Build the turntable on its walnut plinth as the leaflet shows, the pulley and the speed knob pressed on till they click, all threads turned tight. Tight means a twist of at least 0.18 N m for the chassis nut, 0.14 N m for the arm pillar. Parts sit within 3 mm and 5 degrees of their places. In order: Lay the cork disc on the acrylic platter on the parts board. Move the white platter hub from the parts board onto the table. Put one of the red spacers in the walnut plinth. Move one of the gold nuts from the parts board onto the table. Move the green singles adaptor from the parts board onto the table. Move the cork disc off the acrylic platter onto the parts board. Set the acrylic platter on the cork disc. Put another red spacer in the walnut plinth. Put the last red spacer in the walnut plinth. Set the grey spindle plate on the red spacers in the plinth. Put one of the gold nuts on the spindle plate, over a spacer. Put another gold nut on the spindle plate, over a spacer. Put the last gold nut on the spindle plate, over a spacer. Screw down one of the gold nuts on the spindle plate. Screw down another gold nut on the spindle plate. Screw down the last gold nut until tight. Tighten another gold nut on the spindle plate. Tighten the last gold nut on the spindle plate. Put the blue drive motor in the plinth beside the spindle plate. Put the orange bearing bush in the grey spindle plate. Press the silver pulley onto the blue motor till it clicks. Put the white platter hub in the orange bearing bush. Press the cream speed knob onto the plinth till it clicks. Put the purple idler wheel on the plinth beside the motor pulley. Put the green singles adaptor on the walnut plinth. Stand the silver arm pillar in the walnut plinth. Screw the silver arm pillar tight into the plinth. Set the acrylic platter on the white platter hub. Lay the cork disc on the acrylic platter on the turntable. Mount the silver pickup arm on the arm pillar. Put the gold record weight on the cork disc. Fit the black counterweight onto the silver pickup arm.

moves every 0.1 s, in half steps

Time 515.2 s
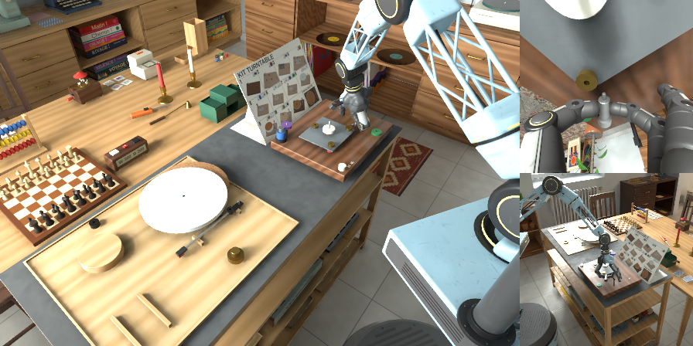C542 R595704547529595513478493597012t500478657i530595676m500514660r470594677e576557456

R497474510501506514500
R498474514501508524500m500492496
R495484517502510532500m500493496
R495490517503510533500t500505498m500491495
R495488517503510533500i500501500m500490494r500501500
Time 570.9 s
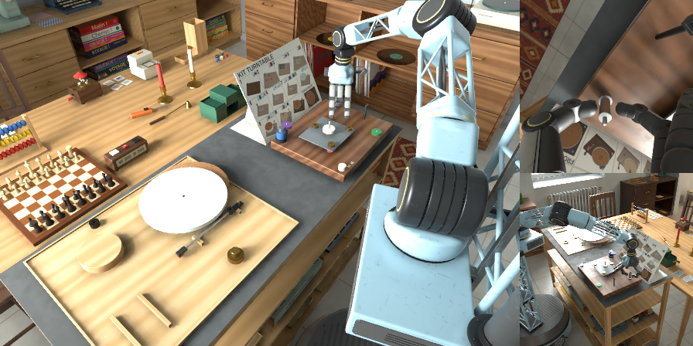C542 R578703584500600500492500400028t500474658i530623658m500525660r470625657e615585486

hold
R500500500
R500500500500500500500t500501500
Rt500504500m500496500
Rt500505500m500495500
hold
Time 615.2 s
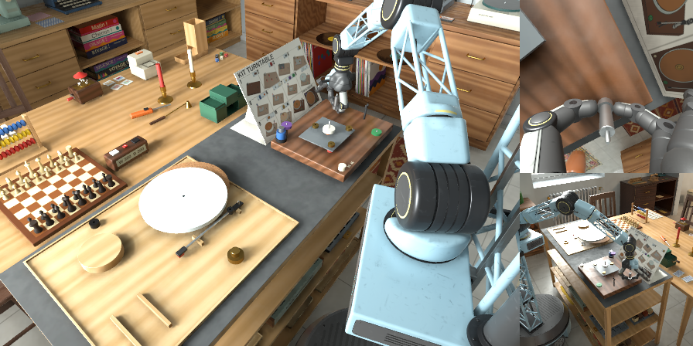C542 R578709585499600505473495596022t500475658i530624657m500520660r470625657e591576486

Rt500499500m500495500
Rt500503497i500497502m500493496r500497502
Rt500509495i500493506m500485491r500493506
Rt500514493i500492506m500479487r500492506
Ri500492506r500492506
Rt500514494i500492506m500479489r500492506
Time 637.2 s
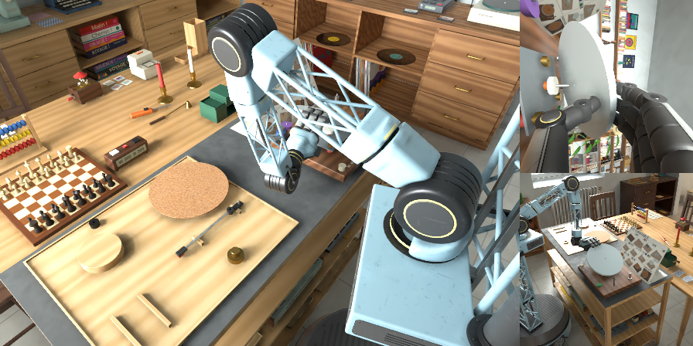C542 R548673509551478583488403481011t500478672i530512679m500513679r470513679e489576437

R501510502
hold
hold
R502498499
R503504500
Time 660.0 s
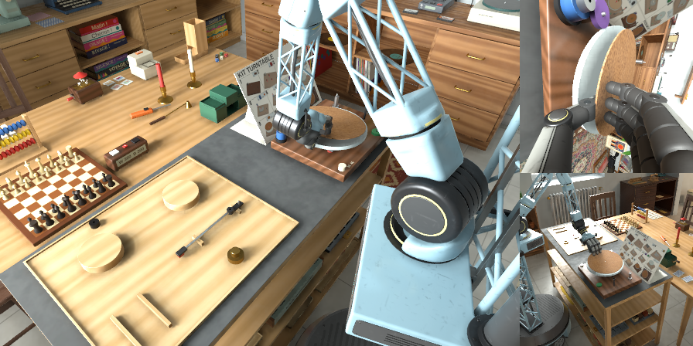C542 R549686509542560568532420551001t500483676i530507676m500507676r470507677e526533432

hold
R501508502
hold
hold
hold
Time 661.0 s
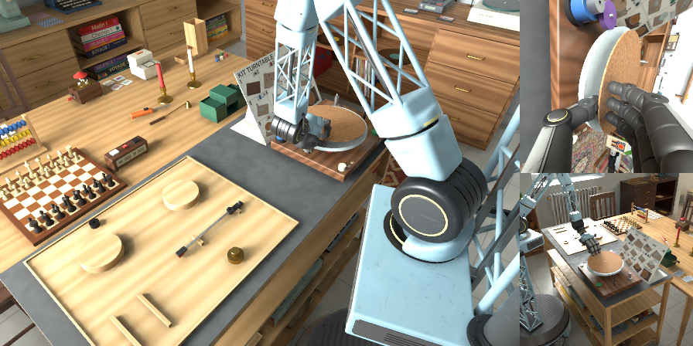C542 R547688506542561567532421552005t500481677i530510676m500510677r470509677e525534432

R481504469i500500499m500500499r500500499
R482508471t500497500i500503500m500503500r500503500
R482510471t500495500i500504500m500504500r500504500
R480508468t500494500
R478504466t500497500i500503501m500505501r500505501
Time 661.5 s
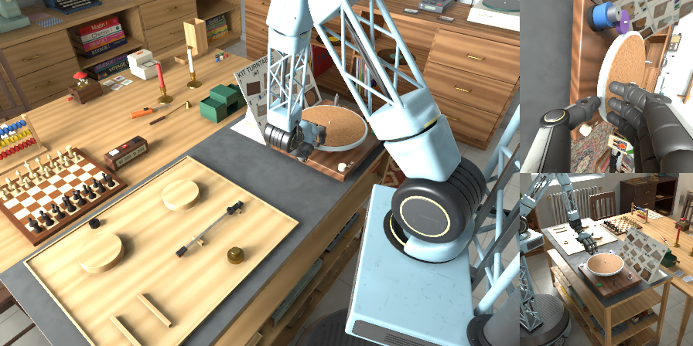C542 R542690498542562567532421552012t500477676i530513676m500513677r470512677e521534429

R487500477t500501500i500504502m500505501r500505501
R495500491i500504502r500505501
R500502500498500501500m500503501
Ri500502501
hold
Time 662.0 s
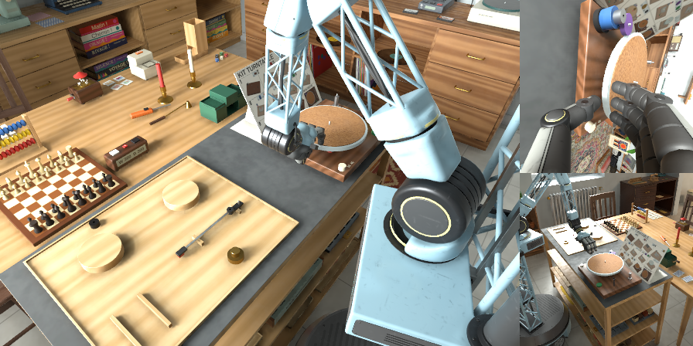C542 R540690496541562567533422553016t500479676i530517678m500518678r470518678e520534427

R498498501500496500500t500499499i500503500m500502500r500502500
R485496510495480504500t500496500i500506500m500505500r500506501
R469494519491462507500t500492500i500509500m500509500r500509500
R459492522489454509500t500491500i500510500m500510500r500510500
R455494523489452511500t500493500
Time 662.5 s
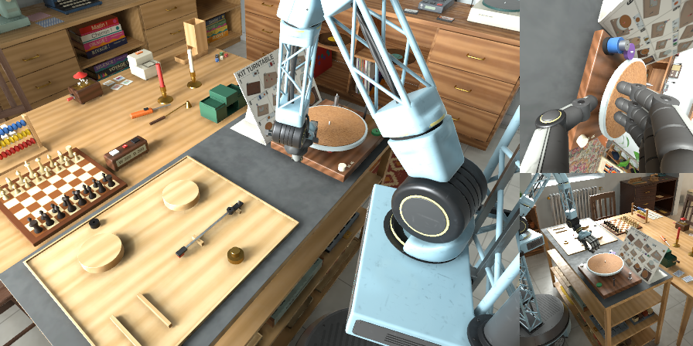C542 R533689500520568571520426565033t500471676i530527678m500527678r470527678e527530427

R449492525487452516500
R447492524485452517500
R445492523484456515500
R443492522484458512500
R432490523481460512500
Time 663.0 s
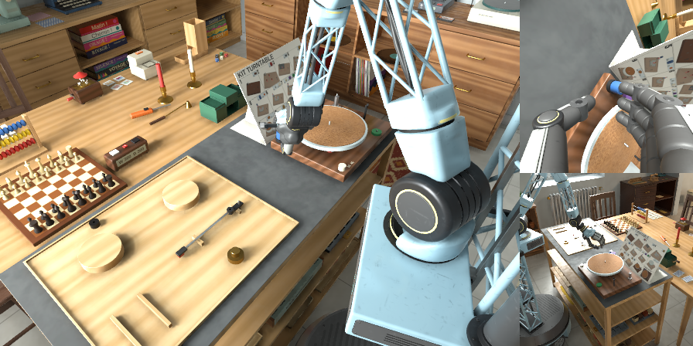C542 R517688505485577562500437578038t500469676i530530678m500530678r470530678e544524432

R413488522479460512500
R395488519472464509500
R384488505464470503500
R385488486459476497500
R395492463457476493500
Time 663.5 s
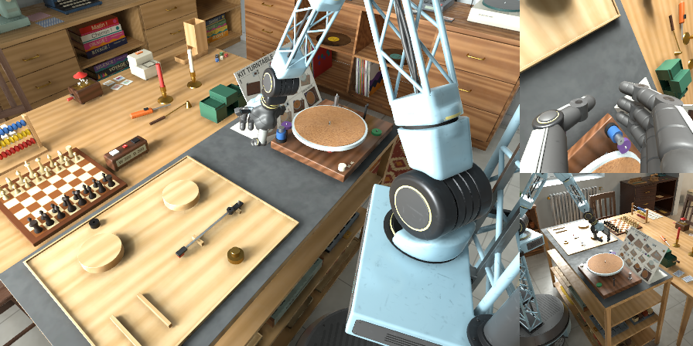C542 R489685505471591531479463590038t500469676i530530678m500530678r470530678e550525436

R414496443461474490500
R441500422472470484500
R459504400482468481500
R474508383494468482500
R485512374500468484500
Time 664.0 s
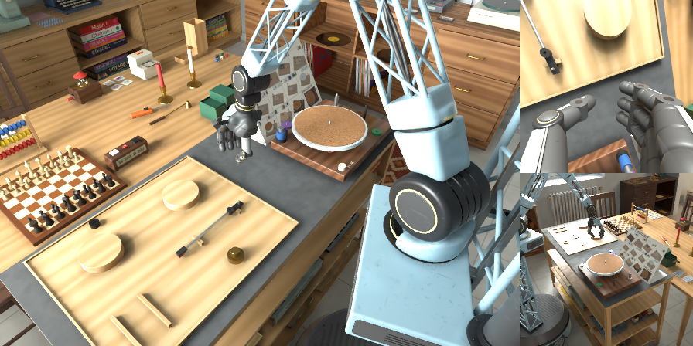C542 R477686484479598508453483587038t500469676i530530678m500530678r470530678e542525432

R488512372503468485500
R488516375503468485500
R488528377503470485500e459496454
R489538389502472486500e460508475
R493548427501482492500e455518492
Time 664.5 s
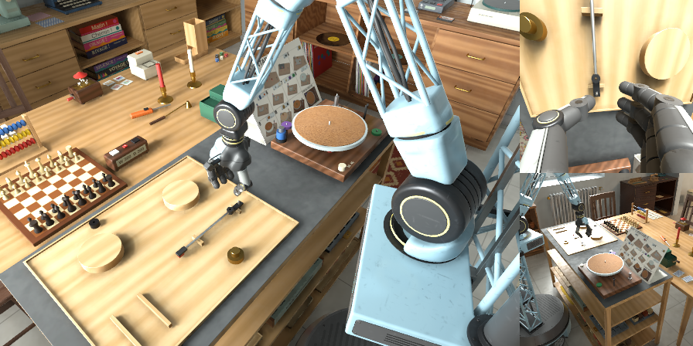C542 R475694449491599507428489568038t500468676i530530678m500530678r470530678e531523418

R496552462501490494500e454526503
R498556478499494496500e453532509
R499550483499496498500
R500530487500498500500
hold
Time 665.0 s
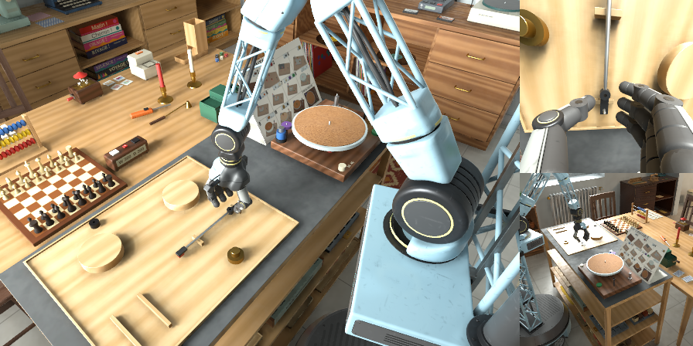C542 R474705444493600507425490565038t500469676i530530678m500530678r470530678e520530419

hold
hold
R497516500
R497532500
R497538500
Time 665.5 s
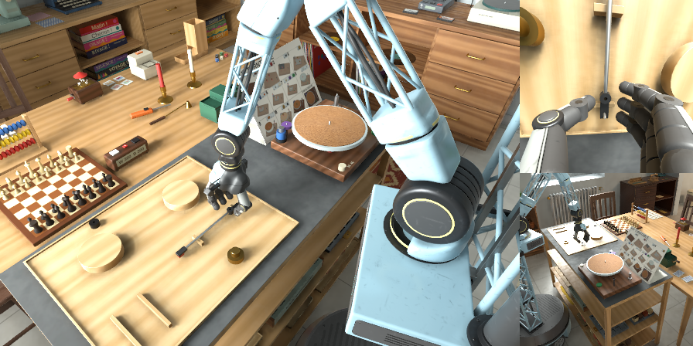C542 R474708444493600506425490565038t500469676i530530678m500530678r470530678e517532420

R500532500
R502518499
hold
R500500500
hold
Rt500502500i500498500m500498500r500498500
Rt500506500i500495500m500495500r500495500
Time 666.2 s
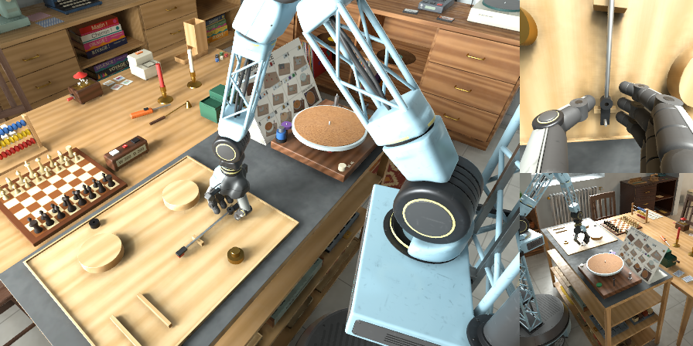C542 R474713444493600507425490565037t500469676i530529678m500530678r470529678e513535421

Rm500495500
Rt500506500i500495500m500495500r500495500
Rt500506500i500495500m500495500r500501500
Rt500505500i500495500m500495500r500501500
Rt500505500i500495500m500495500
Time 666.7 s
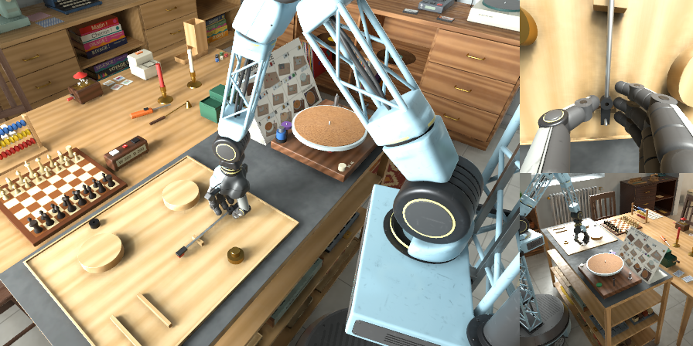C542 R474713444493600507425490565021t500477676i530522678m500522678r470526678e513535421

Rt500506500i500495500m500495500
Rt500501500i500495500m500499500
Ri500495500m500500499
Ri500495500m500500499
Rt500500499i500495500
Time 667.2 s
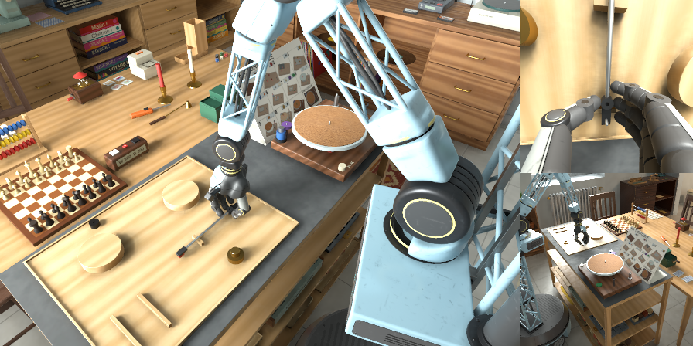C542 R474713444493600507425490565020t500478676i530515678m500522678r470527678e513535421

Ri500495500
Rt500505498i500499499m500498499r500498499
Rt500513496i500497498m500494499r500494499
Rt500519492i500494496m500491497r500490497
Rt500518492i500492496m500489496r500490497
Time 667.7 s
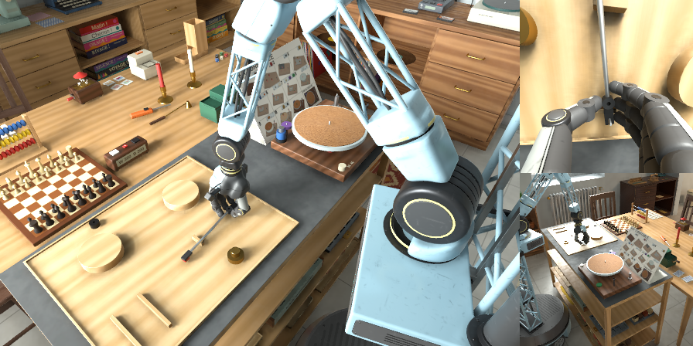C542 R474713444493600507425490565016t500482675i530512678m500521678r470525678e513535420

Rt500517493i500491497m500488496
Rt500516494i500491497
hold
hold
hold
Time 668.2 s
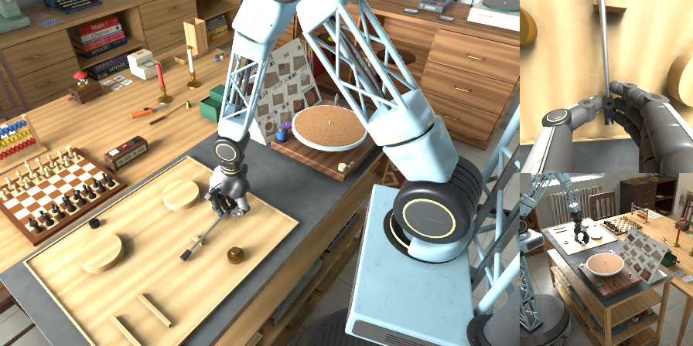C542 R474713444493600507425490565015t500483675i530512678m500521678r470524677e513535420

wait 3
R500500497
hold
hold
R500502500
R505476506500498500500
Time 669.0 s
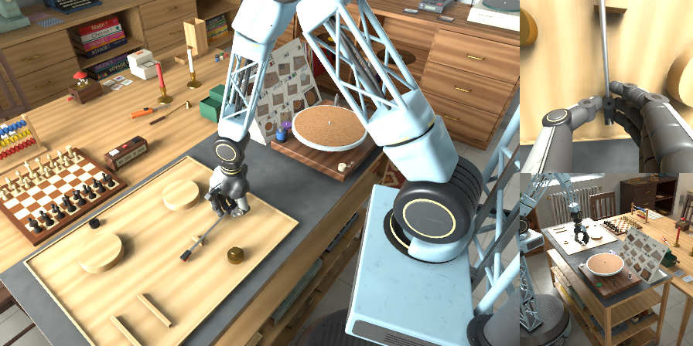C542 R474712444493600507425490565015t500483675i530512678m500521678r470524677e513535420

R515430519500494500500
R533410545498486501500
R554432572498480501500e594460533
R565460592498474501500e578478541
R567474595498472501500e567490544
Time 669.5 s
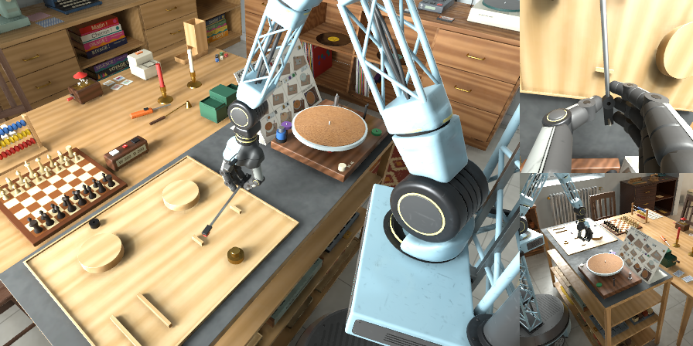C542 R486696460491599505415489551015t500482675i530512678m500521678r470524677e533525424

R570480595498472501500e561496541
R570484595498472501500e554500539
R570484595500472500500e547502534
R570484595500472500500i500490496m500487495r500492498e539504530
R571482597498472501500e531506526
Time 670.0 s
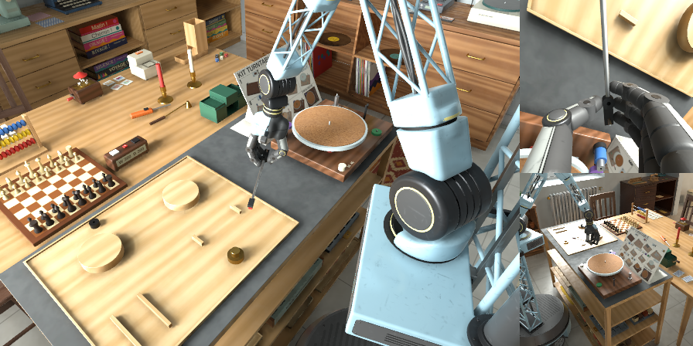C542 R504692485489599501405489528015t500482675i530512678m500521678r470524677e547524434

R573482600498470501500e532510531
R575482602500470500500
R576482603500470500500
R578480606500468500500
R578480606498468501500
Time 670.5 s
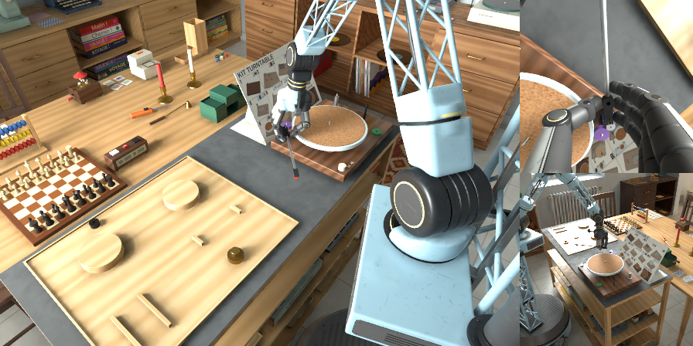C542 R524686512488599497401488500015t500482675i530512678m500520678r470523677e560528445

R580480608498468501500
R580482608498468501500
R580482608500470500500
R577482607500470500500
R577480607500468500500
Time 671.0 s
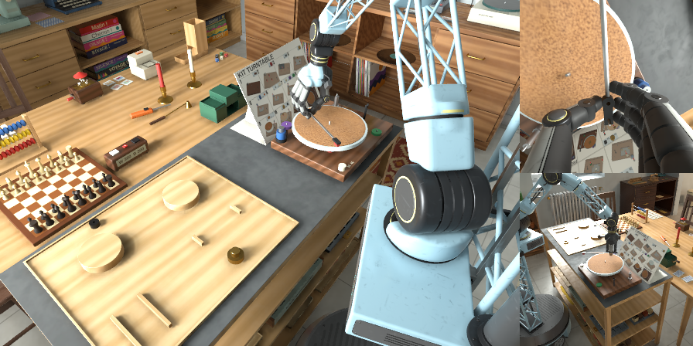C542 R543682538488599492404487474015t500482675i530512678m500520678r470523677e575538459

R578482606500468500500
R578482606497468500500
R578482606497468500500
R578482606500470500500
R576486603500470500500
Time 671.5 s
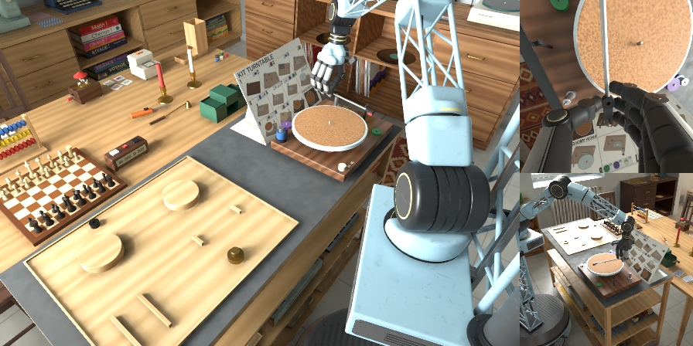C542 R564677567491599487416485447015t500482675i530512678m500520678r470523677e586555474

R568494596500472500500
R561506587500476500500
R539526556502484499500
R520542525502492499500
R506550511502496499500
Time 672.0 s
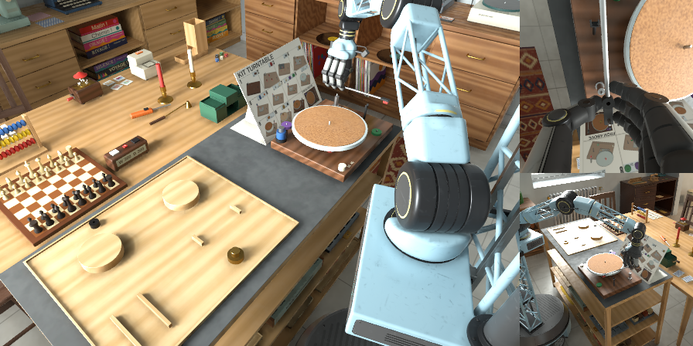C542 R578682585493599484428484432015t500482675i530512678m500520677r470523677e591575486

R505548509
R503530508
hold
hold
hold
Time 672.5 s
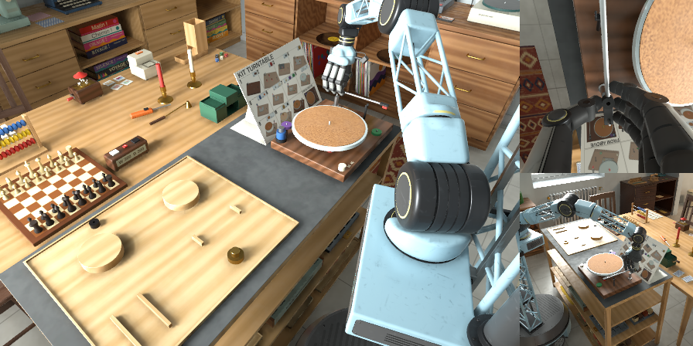C542 R578687586494599485428485432015t500482675i530512678m500520677r470523677e591580488

R499502498504498502500
R498504497505496503500
R500508497
R499514498501498502500
hold
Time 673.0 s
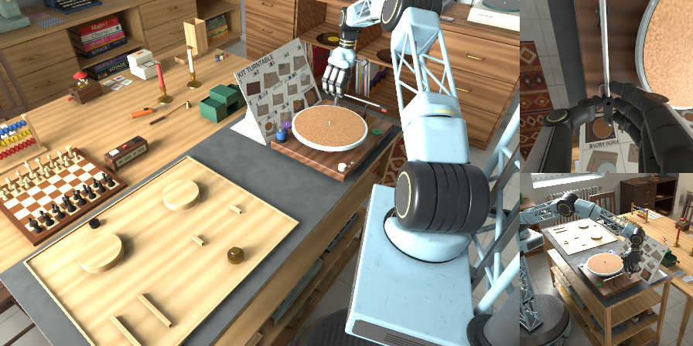C542 R578690586492599487430485430015t500482675i530512678m500520677r470523677e592578487

R499502498
hold
R500500500
hold
R500498500500502500500
hold
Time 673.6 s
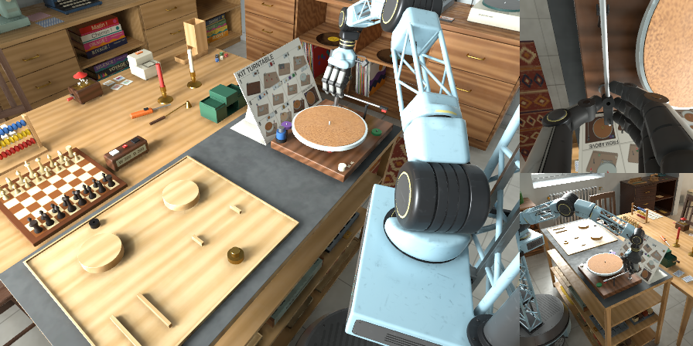C542 R578689586492599488430485430015t500482675i530512678m500520677r470523677e592579487

R500500500500502500500
hold
hold
hold
R499508498
R499516498
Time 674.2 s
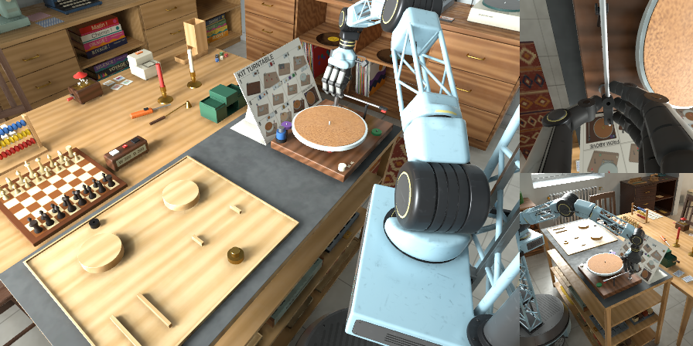C542 R578690586492599488429485431015t500482675i530512678m500520677r470523677e592579487

Rt500515494r500494499
R500504500
hold
hold
Rt500508497i500495498m500493498r500496499
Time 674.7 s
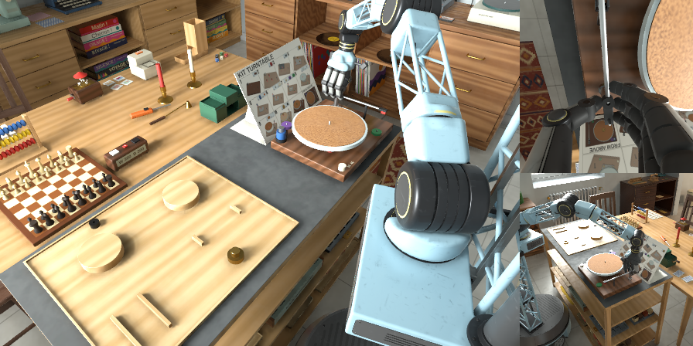C542 R578692586492599488429485431015t500482675i530512678m500520677r470524678e592580488

Rt500500499i500500501m500499500r500499500
Rt500499500i500501500m500501500r500501500
hold
Rt500500499i500501499m500501500r500502500
Rt500499500i500501500m500501500r500502500
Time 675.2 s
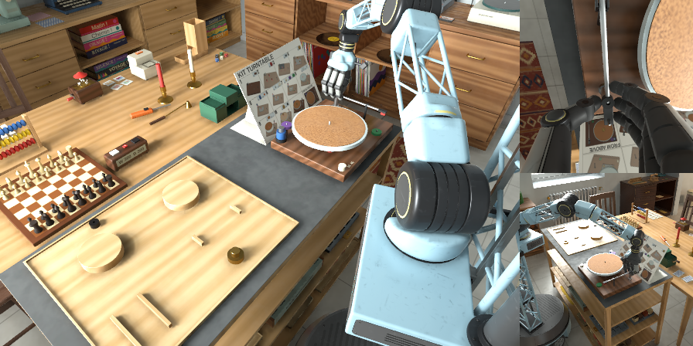C542 R578692586492599488429485431019t500480676i530514678m500522678r470525678e592580488

Rt500495500i500506500m500505500r500505500
Rt500489500i500512500m500510500r500508500
Rt500489500i500515500r500508500
Rt500493500m500505500r500505500
Rm500501500r500501500
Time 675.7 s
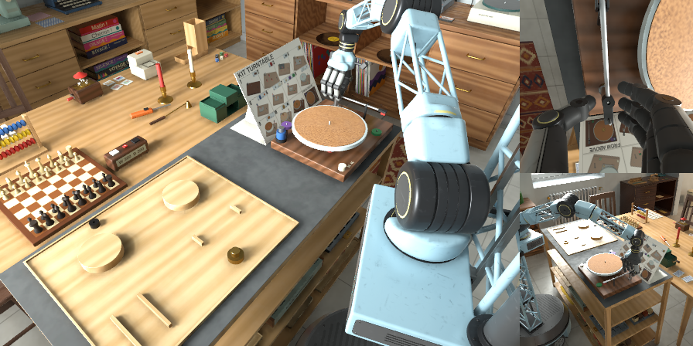C542 R578692586492599488429485431039t500469676i530528678m500531678r470534678e592580488

Rm500499500r500499500
R499480498m500498500r500498500
R499446498r500497500
R502420499r500497500
R502414499
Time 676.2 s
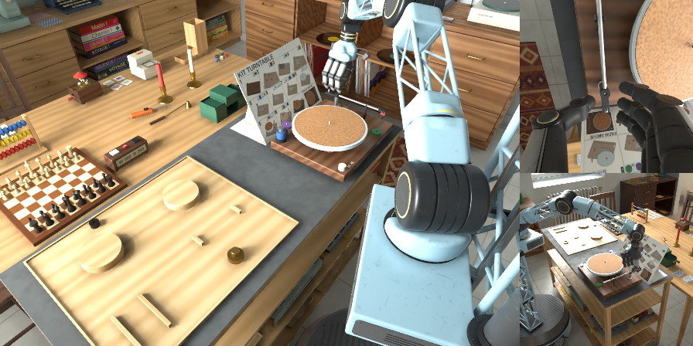C542 R578680586492599488429486431038t500469676i530530678m500530678r470531678e592575486

R500434500r500498500
R500468500
hold
hold
hold
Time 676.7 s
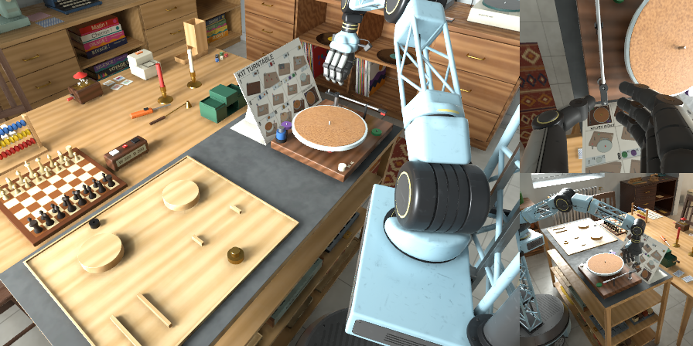C542 R578674586492599488429485431038t500469676i530530678m500530678r470529678e592572484

Rt500497501i500505502m500503501r500505502
Rt500482505i500521504m500518504r500523504
Rt500460506i500561498m500538505r500557500
Rt500446500i500577486m500551500r500573488
Rt500455496i500563480r500563480
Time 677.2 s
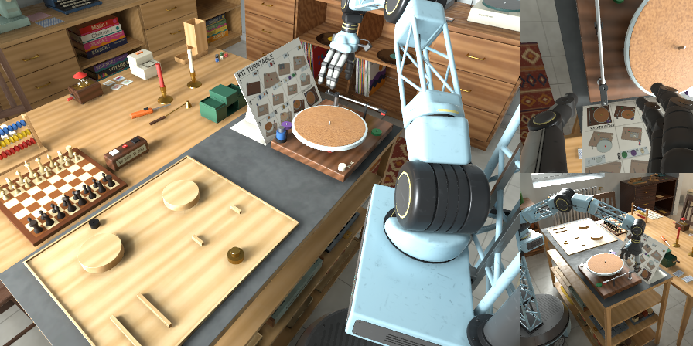C542 R578674586492599488429485431124t500427682i530598675m500574683r470594676e592572484

Rt500473494m500525495r500541479
Rt500487495i500516489r500519488
Ri500511491r500510492
Rm500502499r500504496
R488490479t500502499m500497499
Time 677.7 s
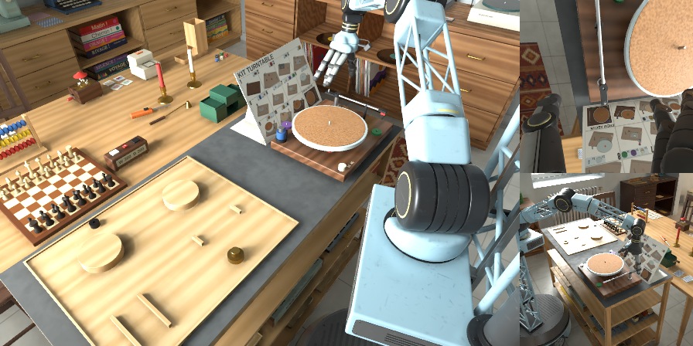C542 R578674586492599488429485431152t500408676i530623658m500590679r470622660e592572484

R470474445t500506500m500494500
R452472413502502499500t500509500m500491500
R444490396503502498500t500510500m500490500e491402436
R440512392t500510499m500490499
R438518386502500499500t500508499m500490499
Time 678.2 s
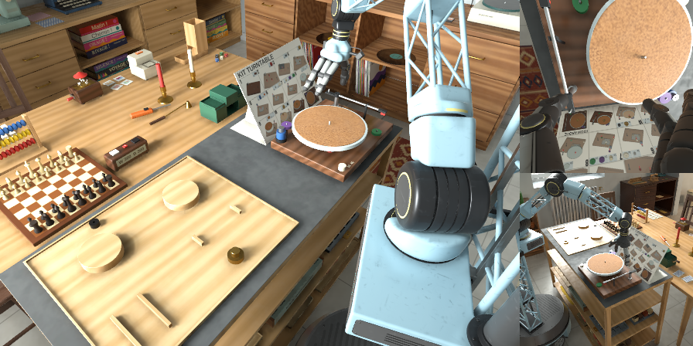C542 R565672561493599490428488432129t500422676i530625657m500574678r470620661e590550470

R434518381t500507500m500490500
R435516378502500499500t500506500m500490500
R437518381t500507500m500489500
R434520381500502500500t500508500m500489500
R434520381499502498500t500508500m500489500
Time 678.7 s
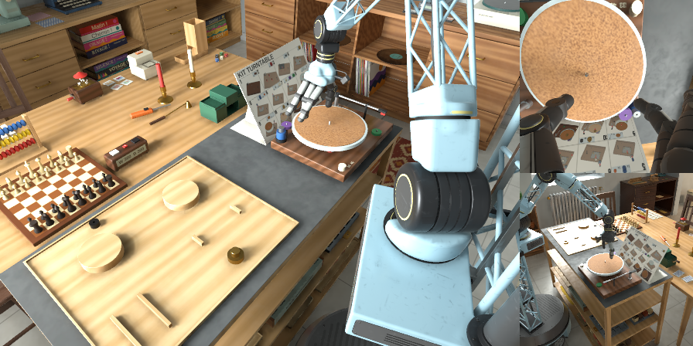C542 R549677533494600492427490432106t500430676i530625657m500560678r470620661e582533455

R434520381500500497500t500508500m500489500
R436520383502500499500t500508500m500488498
R436520380t500509500m500488493
R436518380500502500500t500509500m500488488
R434520381502502499500t500510500m500490485
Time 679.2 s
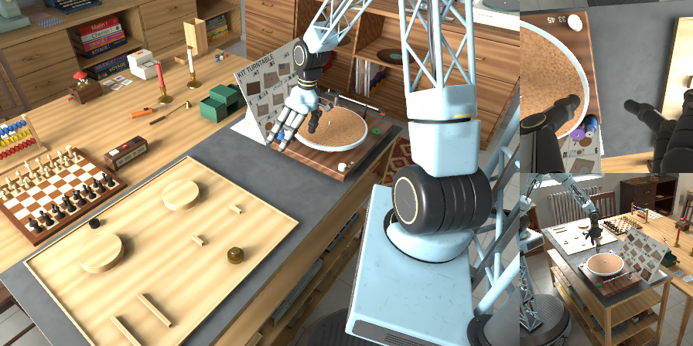C542 R530683498496600495426493433072t500443676i530625657m500539669r470620661e572524442

R434520381t500509500m500491489
R436520380500500497500t500509496m500497494
R437520381t500510491m500497498
R437518384502500499500t500511486
R438518386t500511485
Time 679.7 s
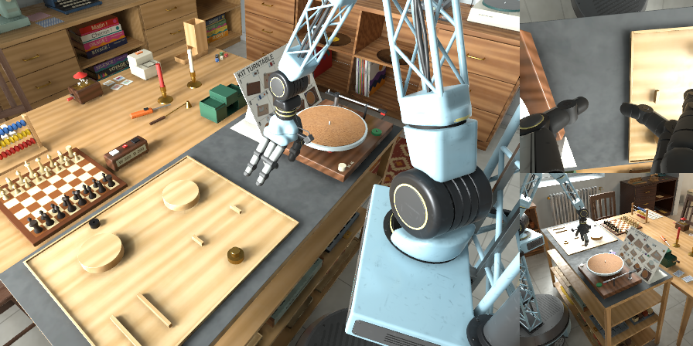C542 R514689466498600497426496433049t500459666i530625657m500532660r470620661e558519430

R439518387500502500500t500509492
R439520390500502500500t500504501i500497503m500492497r500503497e457500478
R439520387502500499500t500497502i500500501m500499500r500505496e463504488
R439520383t500499498m500502501e460508491
R434520381500500500500t500501497i500501499m500503501e453512489
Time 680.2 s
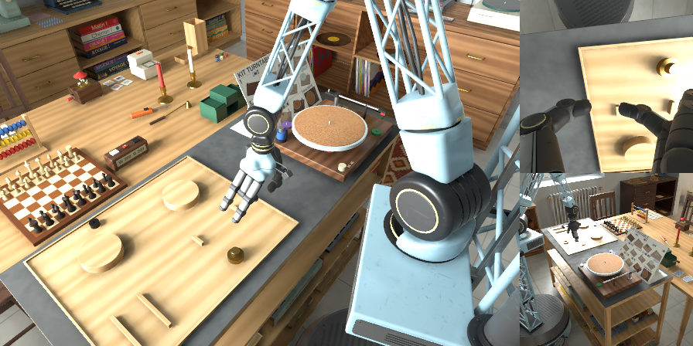C542 R497694436499600499425498434043t500464660i530624658m500530660r470622660e545519423

R435520378500502500500t500503499i500498502m500494498r500501499e447516488
R436522380502502499500t500499499i500501499m500501500r500502498e440520489
R439522387m500501500e439524490
R453526415t500501499m500504501r500504496e443524489
R470528445i500502498e449520484
